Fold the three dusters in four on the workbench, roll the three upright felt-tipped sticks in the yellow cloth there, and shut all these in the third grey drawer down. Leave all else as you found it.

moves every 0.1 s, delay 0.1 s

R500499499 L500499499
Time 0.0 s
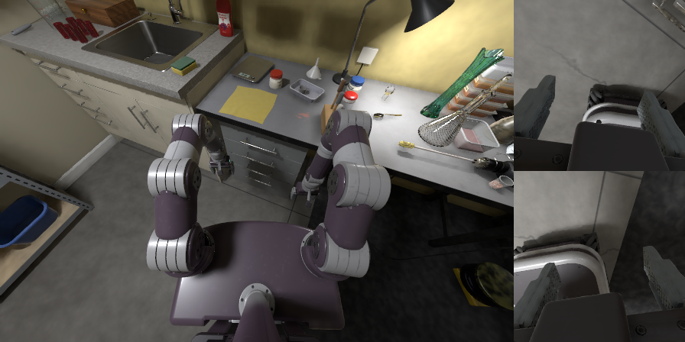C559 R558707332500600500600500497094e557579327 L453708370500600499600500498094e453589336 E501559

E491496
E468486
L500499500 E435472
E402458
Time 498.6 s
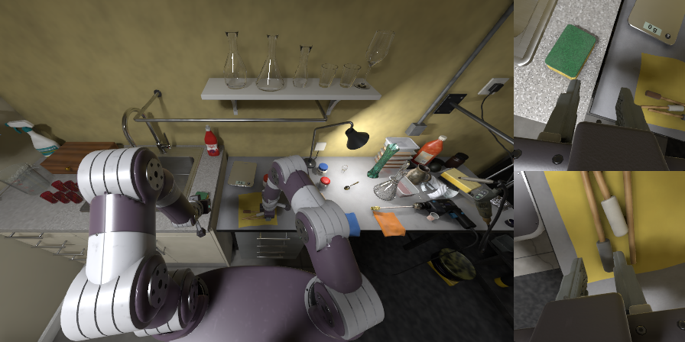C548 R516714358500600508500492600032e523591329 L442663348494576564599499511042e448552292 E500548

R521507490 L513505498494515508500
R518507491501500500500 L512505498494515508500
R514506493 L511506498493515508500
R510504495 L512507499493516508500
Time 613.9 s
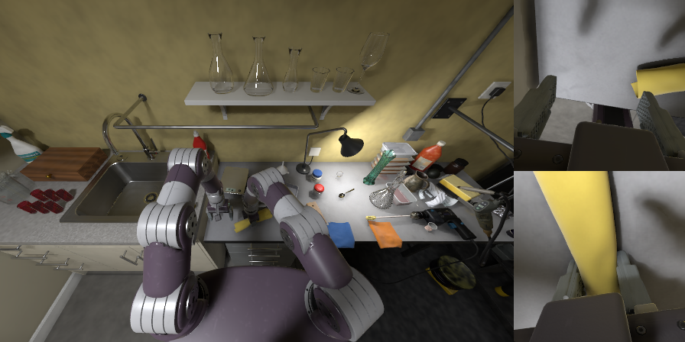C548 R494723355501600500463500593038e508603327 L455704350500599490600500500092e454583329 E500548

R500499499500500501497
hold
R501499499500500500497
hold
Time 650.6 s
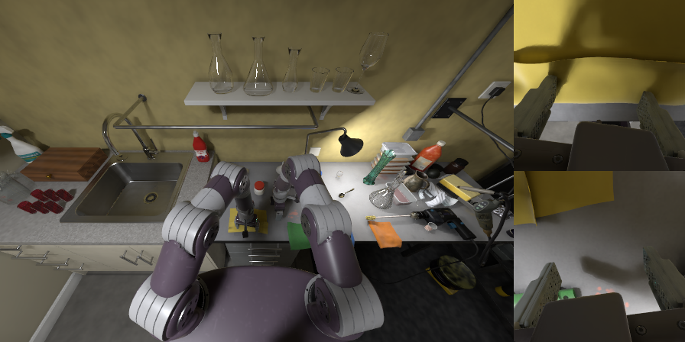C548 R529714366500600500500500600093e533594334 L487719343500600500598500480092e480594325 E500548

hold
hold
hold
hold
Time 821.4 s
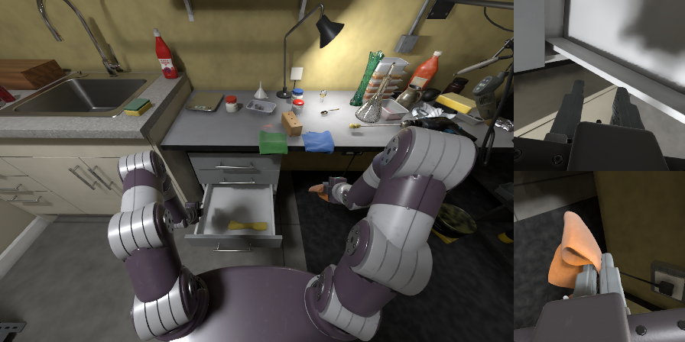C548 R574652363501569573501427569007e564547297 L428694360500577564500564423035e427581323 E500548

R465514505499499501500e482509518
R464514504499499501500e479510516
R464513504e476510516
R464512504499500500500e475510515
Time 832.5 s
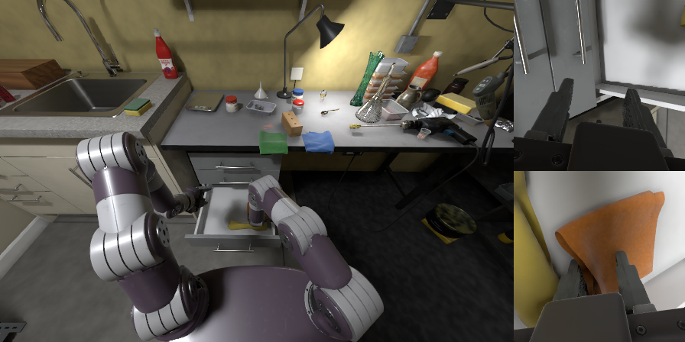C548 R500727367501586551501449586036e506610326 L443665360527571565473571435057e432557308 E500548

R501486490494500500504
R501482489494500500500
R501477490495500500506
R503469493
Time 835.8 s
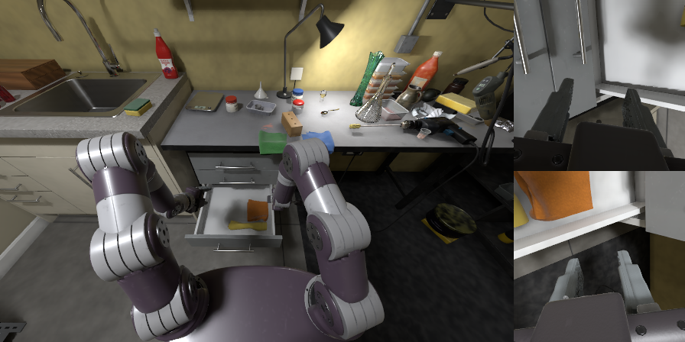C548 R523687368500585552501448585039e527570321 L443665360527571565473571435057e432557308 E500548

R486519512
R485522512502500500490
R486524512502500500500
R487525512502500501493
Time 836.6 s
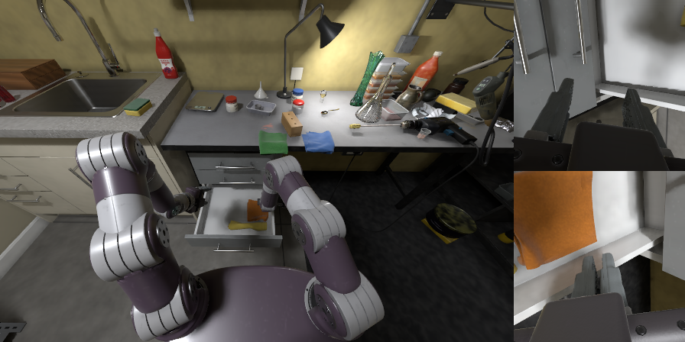C548 R512708378501583556501444583009e518593328 L443665360527571565473571435057e432557308 E500548

R491528509
R493527508501500500500
R495526506
R498523503
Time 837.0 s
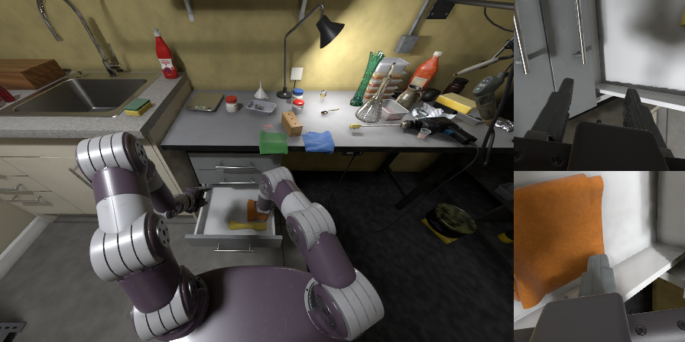C548 R508720383501582557501443582000e515606330 L443665360527571565473571435057e432557308 E500548

R500518501
R501513501
R501506500
hold
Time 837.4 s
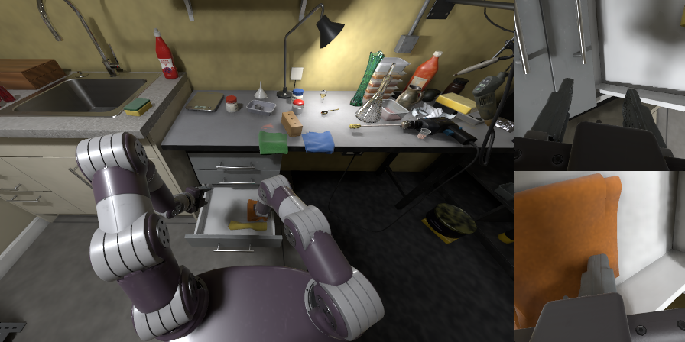C548 R508729384501582557501443582000e515616330 L443665360527571565473571435057e432557308 E500548

R500499499
hold
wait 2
R500500500498500500500
R500500500496500500500
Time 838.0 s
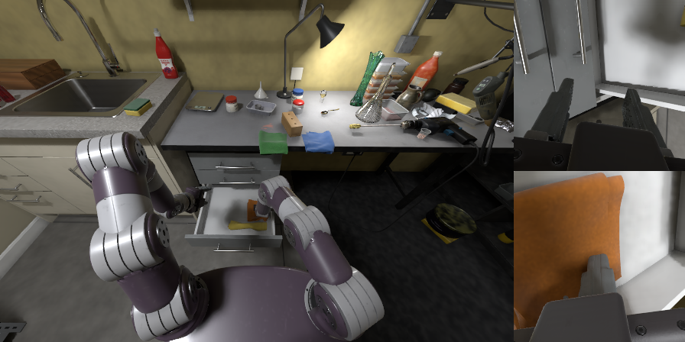C548 R508729384501582557501443582000e515616330 L443665360527571565473571435057e432557308 E500548

R500500500496500500500
R501500500496500500500
R501500500496500500500
R500500500495500500500
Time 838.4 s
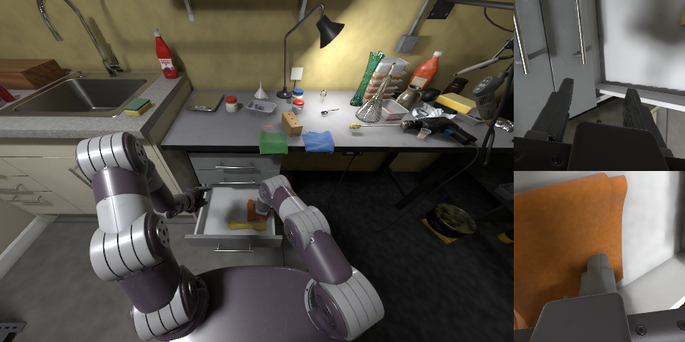C548 R508730384501585552501448585000e516615331 L443665360527571565473571435057e432557308 E500548

R500501500495500500500
R501501500496500501500
R501500499
R500501499499500500500
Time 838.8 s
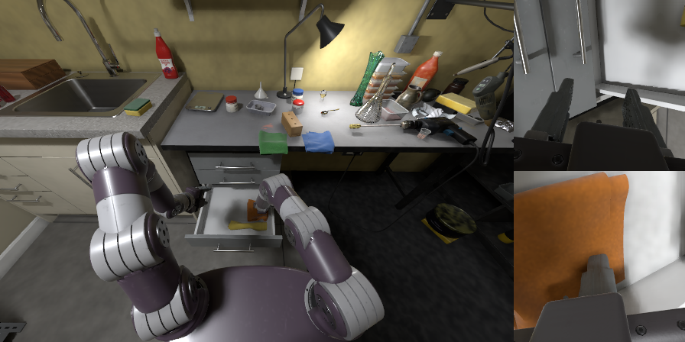C548 R508730384500589546501454589000e517615332 L443665360527571565473571435057e432557308 E500548

hold
R501500499
hold
R501500500
R501500502
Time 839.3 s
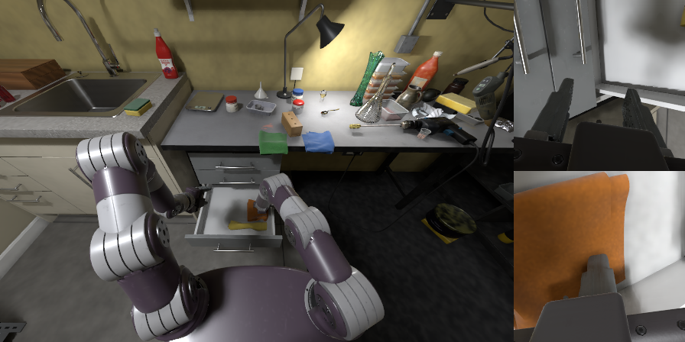C548 R508730384501589546501454589000e517615332 L443665360527571565473571435057e432557308 E500548

R501500504
R500500505
R500501505
R501500506501500500500
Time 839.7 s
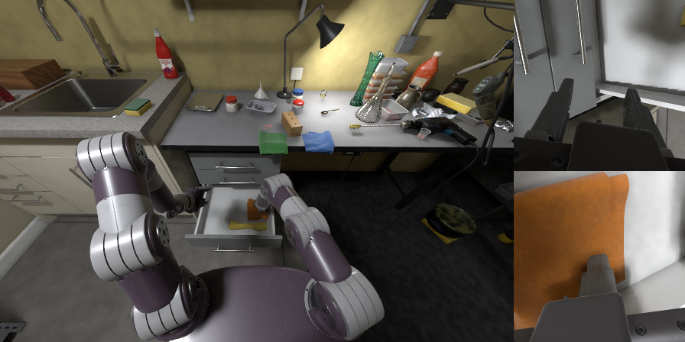C548 R508730386501589545501455589000e517615333 L443665360527571565473571435057e432557308 E500548

R501500506
R500501507
R500501507
R500501506
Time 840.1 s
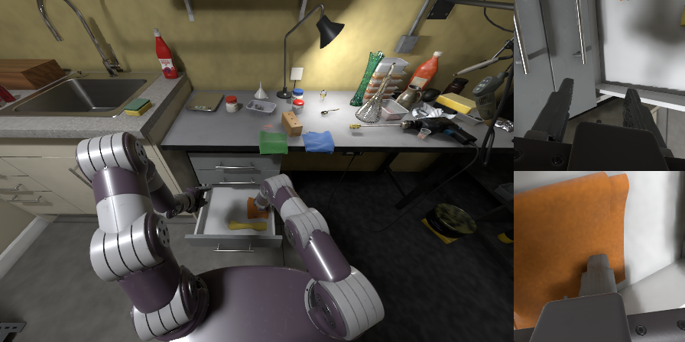C548 R508730389501589546501454589000e517617333 L443665360527571565473571435057e432557308 E500548

R501501505501500501500
R501501505
R500501504
R500501503
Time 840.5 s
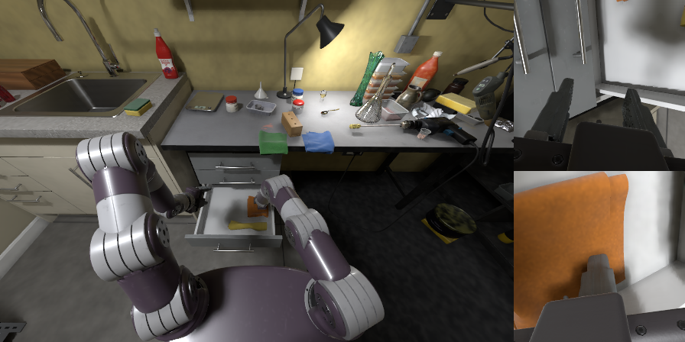C548 R508730391500588547501453588000e518618333 L443665360527571565473571435057e432557308 E500548

hold
hold
hold
R501495497501500500500
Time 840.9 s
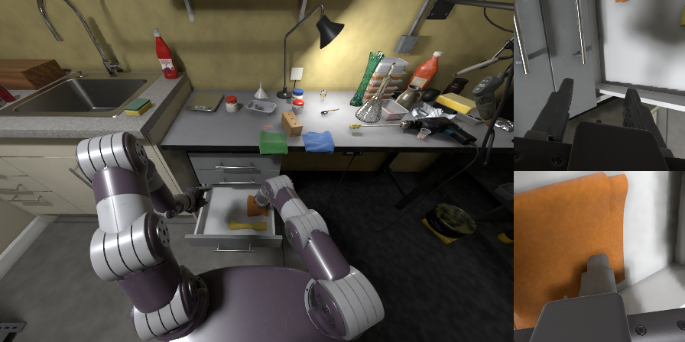C548 R508730392500588547501453588000e518618334 L443665360527571565473571435057e432557308 E500548

R501489495502500500500
R501481492503500500500
R501475487504500500515 L501499499
R502472483
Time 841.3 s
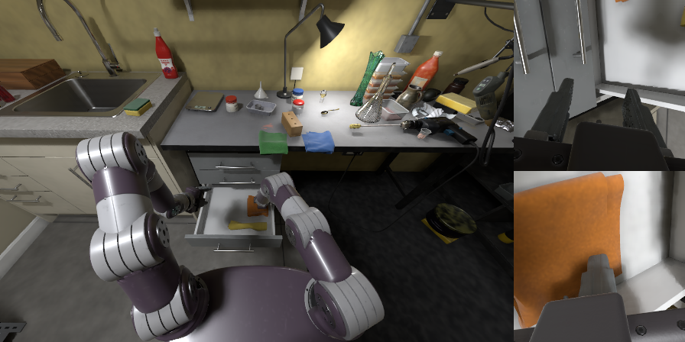C548 R508726390500587549501451587000e518613333 L443665360527571565473571435057e432557308 E500548

R505470481502500500531
R507470481502500499500
R508470481502500499512
R510470482
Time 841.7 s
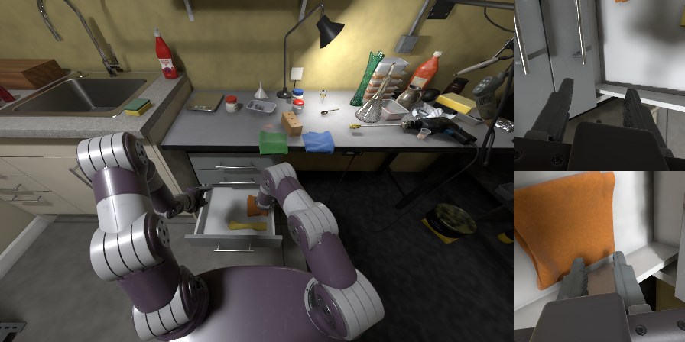C548 R509713382500585553501447585031e517599330 L443665360527571565473571435057e432557308 E500548

R512471484501500500510
R513473486502500500500
R513476488502500500504
R511481491
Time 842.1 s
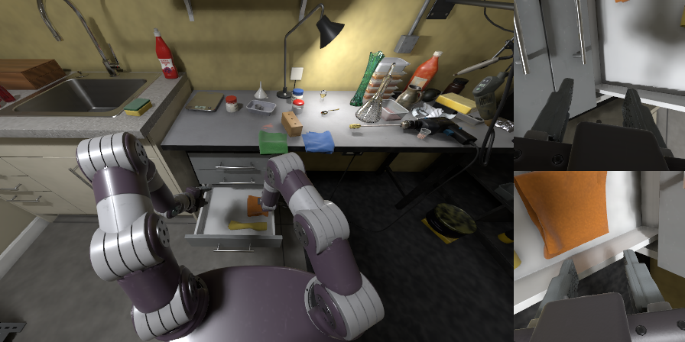C548 R514701375500583555501445583053e519586326 L443665360527571565473571435057e432557308 E500548

R509487494
R506493497
R502497499
hold
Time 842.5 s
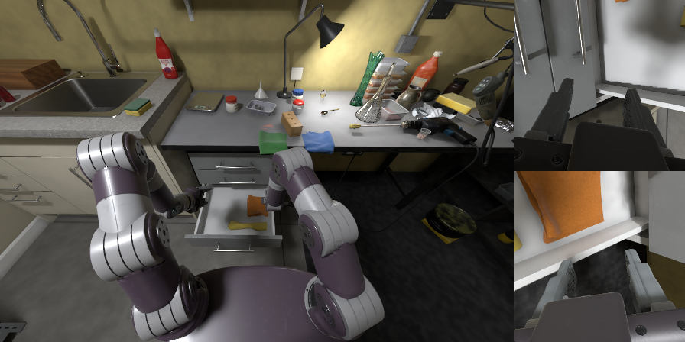C548 R517695373500583556501444583057e522580325 L443665360527571565473571435057e432557308 E500548

hold
R506493499502500500500 L504496500501500500500
R511487498503500500500e506489501 L508493501502500499500e503499498
R517480497504500500500 L512490503503499498500
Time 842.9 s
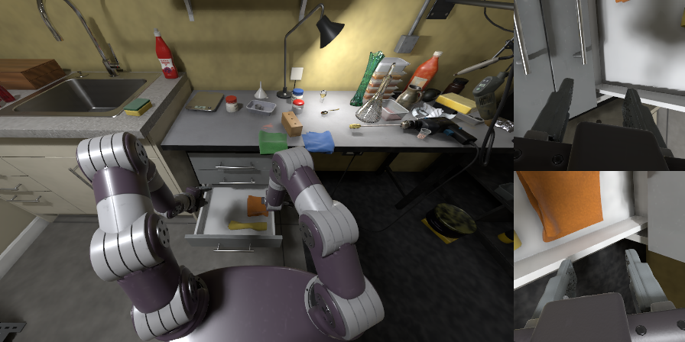C548 R518694372500582557500443582057e523579324 L443665360527570566473571435057e433557308 E500548

R521475497506500500500 L515488504505498498500
R525470497507501500500 L521485504506498498500
R526467499508501500500 L524482506507498498500
R526467500509500500500 L527481506507498497500
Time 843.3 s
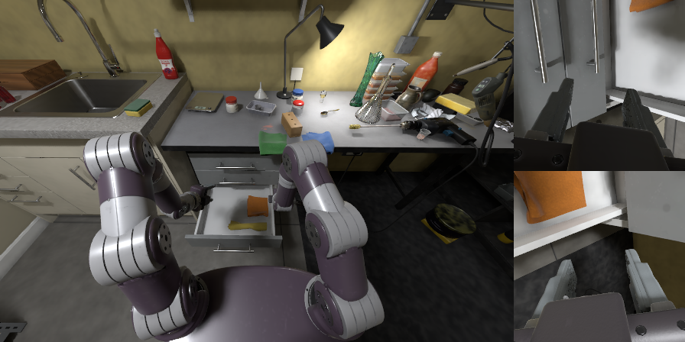C548 R527684371500578563501437578057e529571322 L450661362528565571477576440057e438555307 E500548

R525468502510500500500 L529480507508497497500
R523468503510500500500 L532478508509496497500
R523468502511500499500 L535477508509496497500
R523468502511501499500 L536477508510496497500
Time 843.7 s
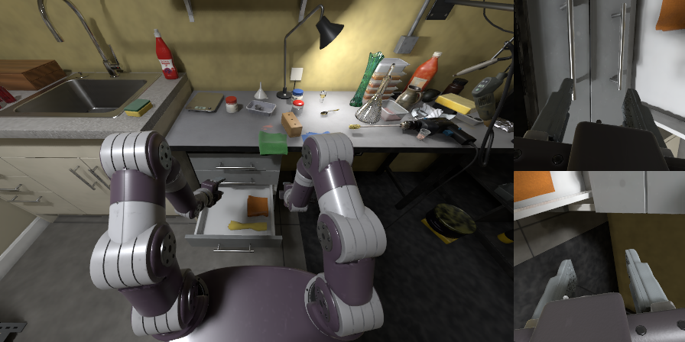C548 R537670372500568573501427568057e538562317 L463652366526555579483584448057e448553305 E500548

R522468503511501500500 L536477509510495497500
R521468503512500500500 L536478508510495497500
R521468503512500500500 L537478507510495498500
R521468503513500500500 L537479507510494498500
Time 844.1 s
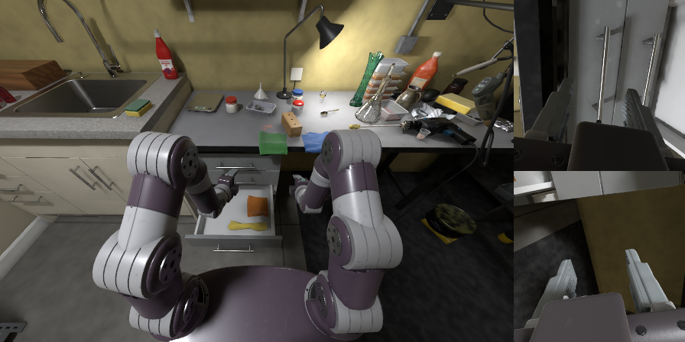C548 R547656373500555584501416555057e546556312 L478643369522542588490591459057e462552302 E500548

R521468504513500500500 L536480506509494498500
R521468504513500500500 L535481506509495498500
R521467505514501500500 L535481506510494499500
R520468505514501500500 L536481505510494499500
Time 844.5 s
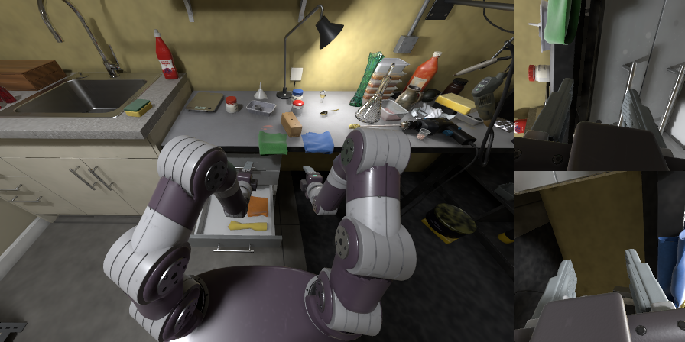C548 R556643374500538592501408538057e553553307 L495634373515528595496596472057e474552298 E500548

R520469505514500500500 L536482504509494499500
R518471504513500500500 L533483504508494499500
R516474504512500499500 L529486503507494499500
R512480503510500499500 L522489502506496500500
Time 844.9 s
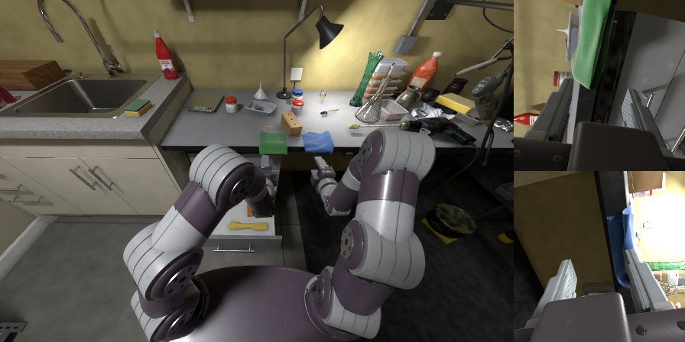C548 R564629376501520598501402520057e559551303 L510626375506515599499599485057e486556296 E500548

R508486502507500500500 L516492501505497500500
R504492501504500500500 L508495500
R501496500
hold
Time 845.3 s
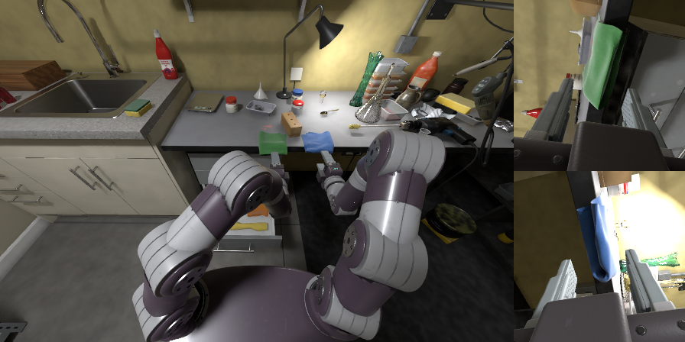C548 R568623377500509600500400509057e561552303 L518623376501509600500600491057e492558295 E500548

hold
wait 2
R499499499
R498499499 L498499499
hold
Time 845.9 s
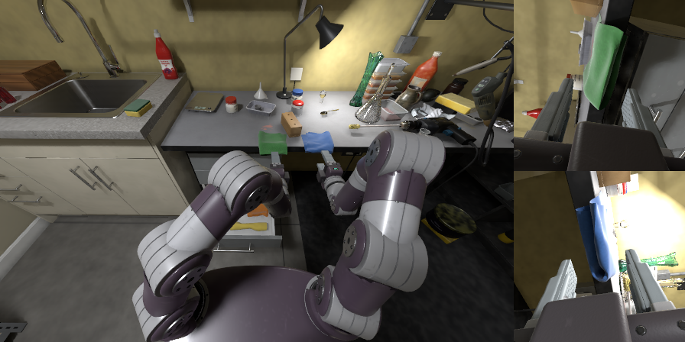C548 R568623377501509600500400509057e562552303 L518623376501509600500600491057e492558295 E500548

hold
hold
R501500502502500500500 L499500503501500500500
R502501506503500500503 L498502506503500500503
R503502510504500500500 L496504510504500500500
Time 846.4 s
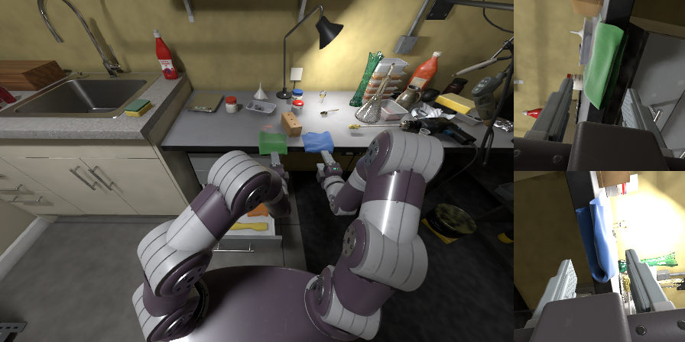C548 R568623378501508600500400508057e562552304 L517623376501508600500600492057e492559296 E500548

R504502512505500500500 L496505513505500500503
R504502514506500500500 L497503516507500500500
R503501515507500500500 L497502517507500500500
R501500516506501500500 L497501518505500500500
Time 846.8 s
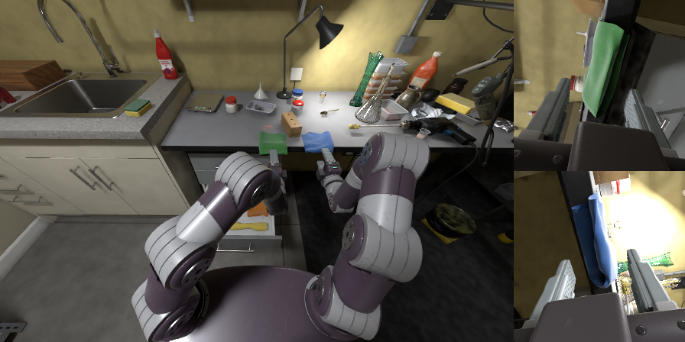C548 R570625384500501600500400501060e564558309 L516625382501500600500600500062e493565301 E500548

R500499516504501500503 L498500518504500500500
R499499515503500500500 L499499516503501500500
R499499513503500500500 L499499515503500500500
R499498510 L500499512502500499500
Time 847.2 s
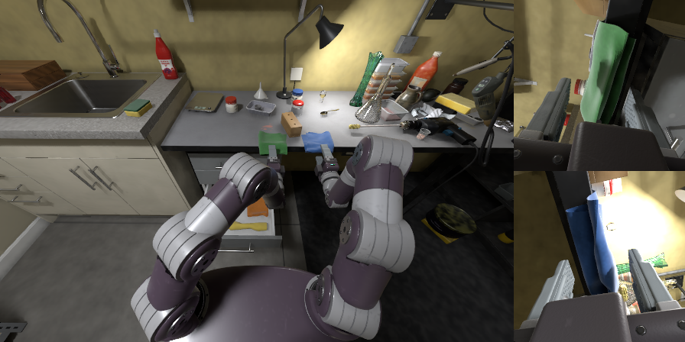C548 R571625391501494600500400494063e564563314 L516626390501494600500600506062e493570307 E500548

R499498507501500500500 L500499508
R499498503501500500500 L499498503501500500500
hold
R499499499
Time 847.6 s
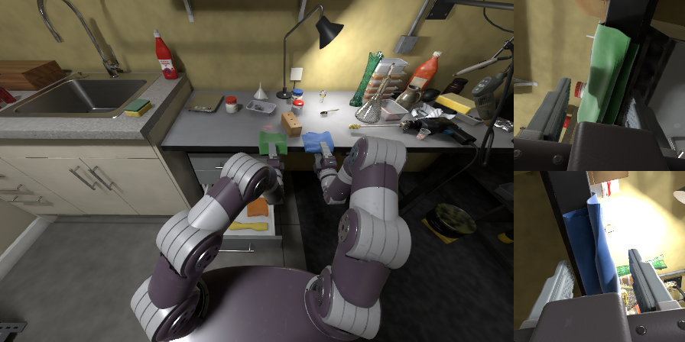C548 R571625394501491600500400491063e563565316 L516626395501491600500600509062e493572309 E500548

hold
hold
R499498501 L499498500
R499496503 L499496500
R499494503 L499494500
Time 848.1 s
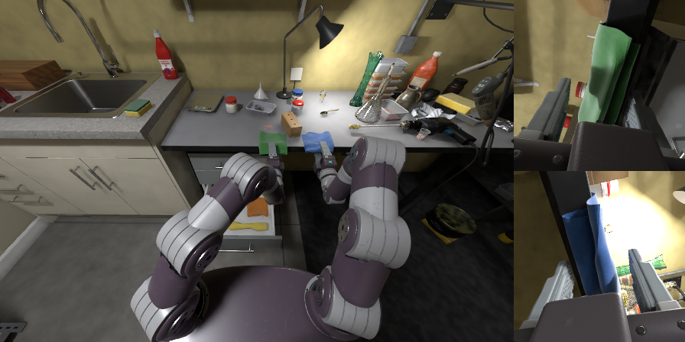C548 R571625395501491600500400491063e563565316 L516625395501491600500600509062e493572309 E500548

R500493500 L500492499
R500493498 L500492499
R499494498 L499494499
R499492496501500500497 L499494498
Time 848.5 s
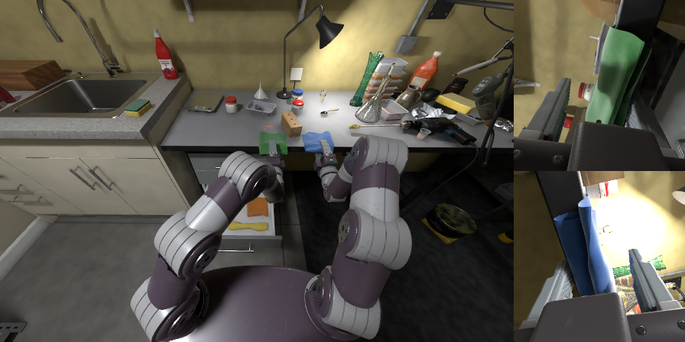C548 R571623395501492600500400492064e563563315 L516623395501491600500600509062e492570308 E500548

R499490493 L499493496
R499487490 L499492495
R499485487 L498492495
R499483486502499500497 L498492496
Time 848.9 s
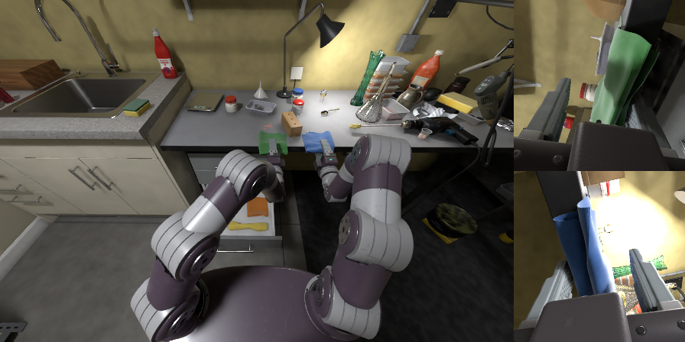C549 R571623393501493600500400493065e562562312 L516621393501492600500600508062e491568305 E500548

R499482486 L498491496
R499482486
hold
R498495495501500500500 L498496495
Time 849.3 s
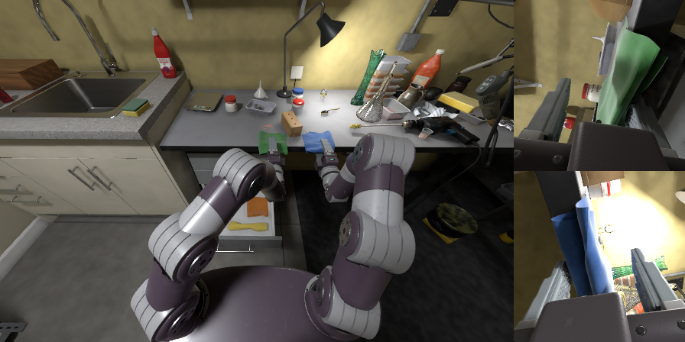C549 R570622392501494600500400494069e562560309 L516619392501492600500600508062e490566303 E500548

hold
R499493495501500500504
hold
hold
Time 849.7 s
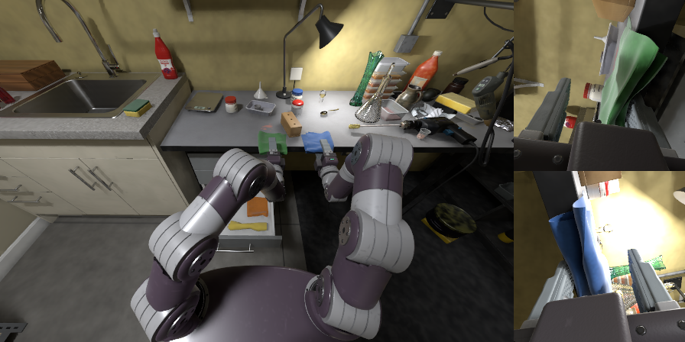C548 R571621394501494600500400494062e562561313 L516618393501491600500600509062e491566306 E500548

hold
L500500501
hold
hold
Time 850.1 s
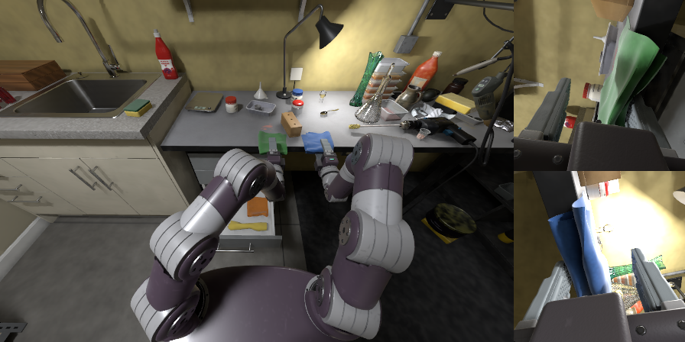C548 R571622394501494600500400494069e562561313 L516619394501491600500600509062e491567306 E500548

R499503500501500500493 L499498499
R499507500502499500500
R499507499502499500500
R500505497
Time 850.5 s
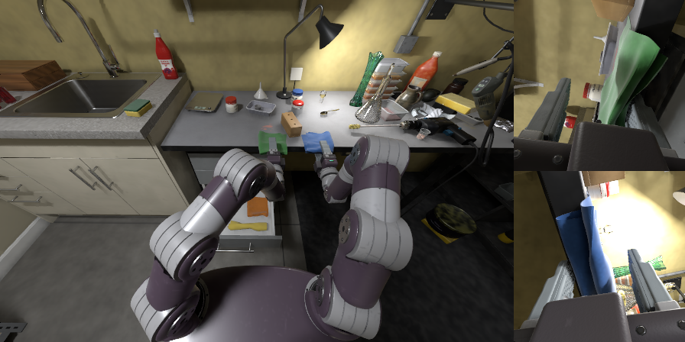C548 R571624394500492600500400492062e563563314 L516619394501491600500600509062e491567306 E500548

R500501495
R499500494
R499499496
hold
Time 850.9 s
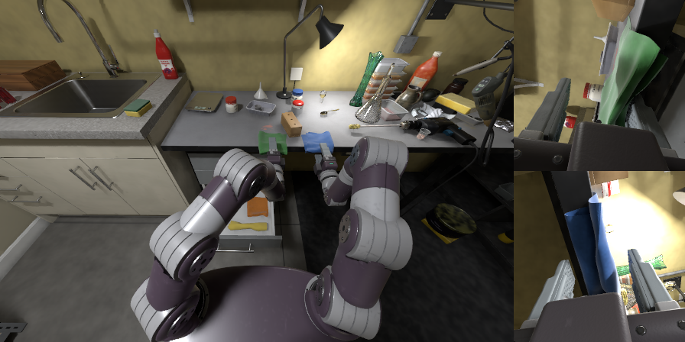C548 R571625393500492600500400492062e564564315 L516619394501491600500600509062e491567306 E500548

hold
hold
hold
R499498500
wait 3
L499500499499500500484
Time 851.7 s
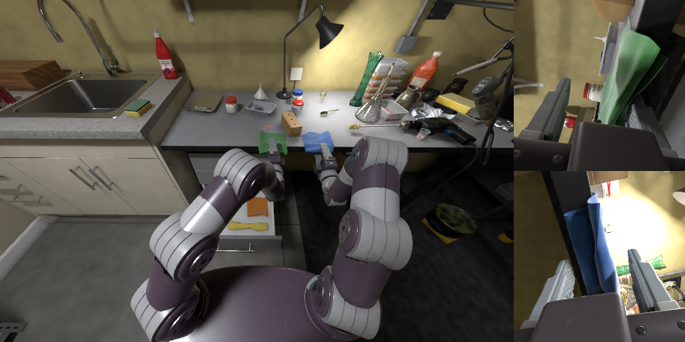C548 R571625393500492600500400492062e564564315 L516619394501491600500600509062e491567306 E500548

L499501500498500500468
L499501500498500500500
L499501500498500500484
L499502501498500500500
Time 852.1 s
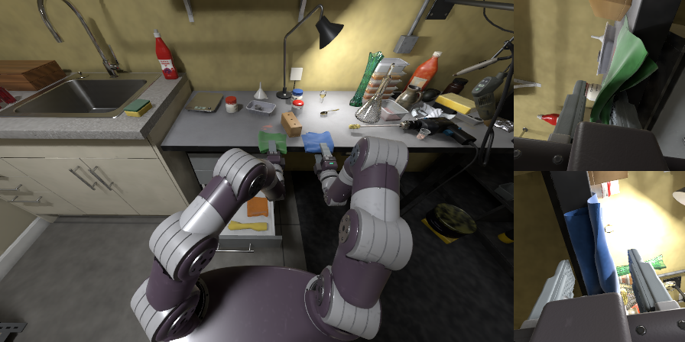C548 R571625393500492600500400492062e564564315 L516619394501493600500600507030e491566306 E500548

L499502501498500500493
L499501501498500500493
hold
hold
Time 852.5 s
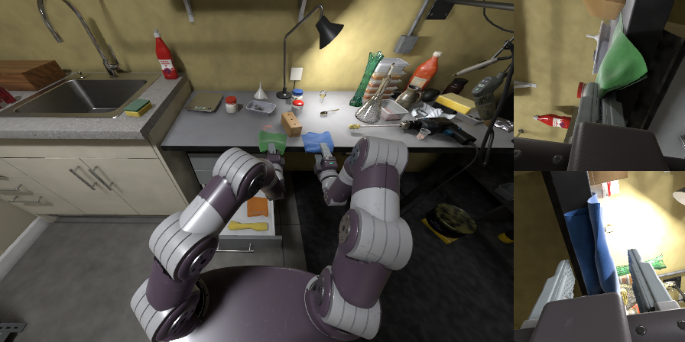C548 R571625393500492600500400492062e564564315 L516620395501497600500600503007e490566306 E500548

L500499499
hold
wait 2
R498503499497500500516
R497507500494500500500
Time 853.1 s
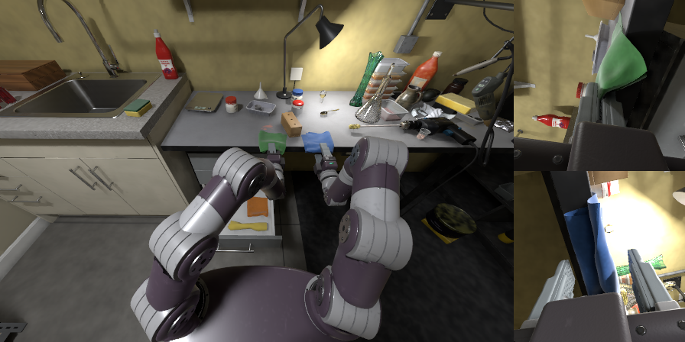C548 R571625393500492600500400492064e564564315 L516620395501497600500600503007e490566306 E500548

R497505501493500500500
R497501503494500500500
R496499509495500500500
R496499514
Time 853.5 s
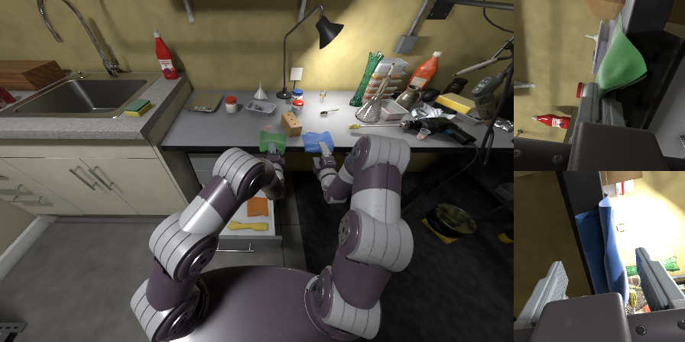C548 R570628394501502600500400502078e562562314 L516620395501497600500600503007e490566306 E500548

R498500515
R499501513499500499500
R499503508
R499505502
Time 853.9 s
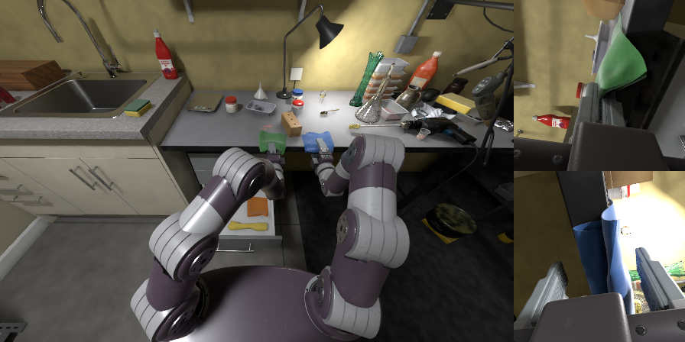C548 R569628401500504600500400504078e561563315 L516620395501497600500600503007e490566306 E500548

R499506499
R500505499
hold
hold
